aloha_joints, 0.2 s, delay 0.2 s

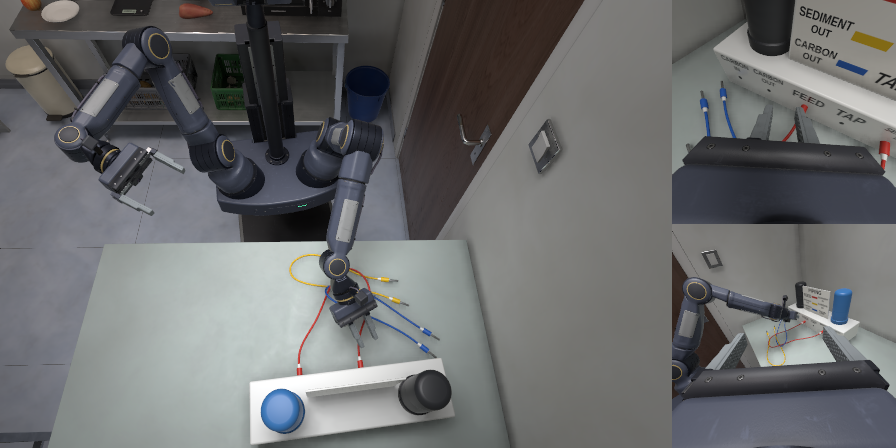R joints 13 -20 -18 104 57 84 90, 344 -265 389, 57 80 -18, 80 -59 -8, 110. L joints -19 46 -6 82 91 -36 96, 705 158 109, 77 27 -58, 33 -95 0, 31. Torso joints 401. Base. Camera 881 0 1130, -45 12 -88, 19 98 4
[-0.327, 0.797, -0.104, 1.434, 1.581, -0.636, 1.680, 0.28, 0.229, -0.353, -0.312, 1.822, 0.988, 1.462, 1.577, 1.00, 0.401, 0.000, 0.000, 0.000]

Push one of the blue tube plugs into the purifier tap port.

[-0.247, 0.782, -0.164, 1.392, 1.598, -0.704, 1.761, 0.28, 0.229, -0.353, -0.312, 1.822, 0.988, 1.462, 1.577, 1.00, 0.401, 0.000, 0.000, 0.000]
